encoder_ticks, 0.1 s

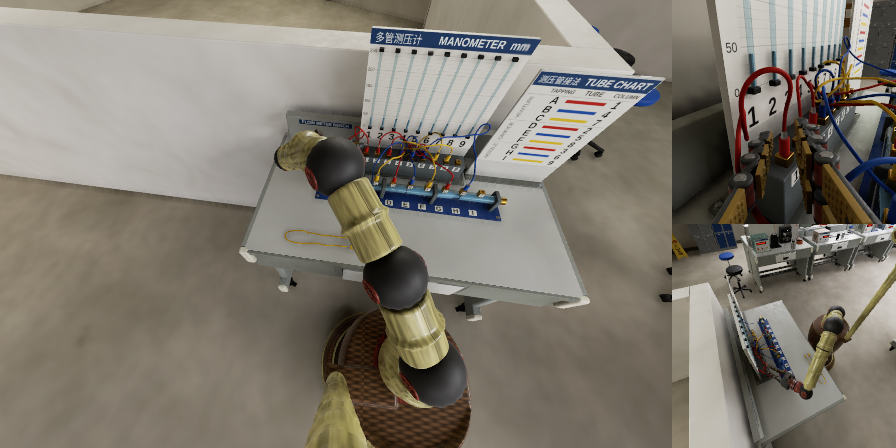R joints -37 50 6 76 -79 89 -48, 743 189 151, 48 -86 -15, -87 -49 3, 23. Torso joints 83. Base. Camera 46 202 757, 49 4 -87, 10 -100 0
1632,2616,2120,2916,1151,3065,1501,23,83,0,0,2048

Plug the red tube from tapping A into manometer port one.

1588,2590,2103,2906,1207,3086,1460,30,83,0,0,2048
